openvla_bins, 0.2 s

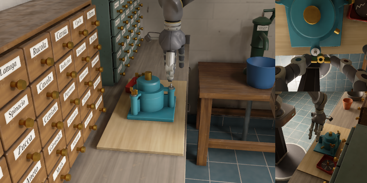R 131 -74 1180, 3 88 47, 22 -46 86, 37, tips 0 -32 175, 30 95 176, 0 28 177, -30 94 176. Camera 1453, -2 -90 -43

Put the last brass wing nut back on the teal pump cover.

127 137 121 128 130 130 35 128 128 128 128 128 128 128 129 128 128 128 128
